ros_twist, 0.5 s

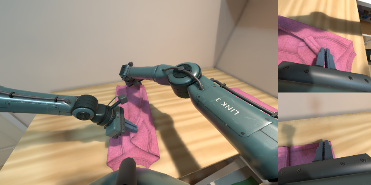R 700 -65 813, 58 -38 -72, 0 -89 46, 3. L 347 -8 825, 5 -68 -73, -100 -9 1, 4. Base. Camera 115 -8 1203, 78 -7 -63, -9 -100 0

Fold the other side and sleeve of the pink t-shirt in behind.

right_twist: {linear: {x: 0.000, y: 0.001, z: -0.001}, angular: {x: 0.00, y: 0.00, z: 0.00}}
right_gripper: {position: 0.000}
left_twist: {linear: {x: -0.002, y: 0.001, z: -0.001}, angular: {x: 0.00, y: 0.00, z: -0.01}}
left_gripper: {position: 0.006}
cmd_vel: {linear: {x: 0.000, y: 0.000}, angular: {z: 0.000}}
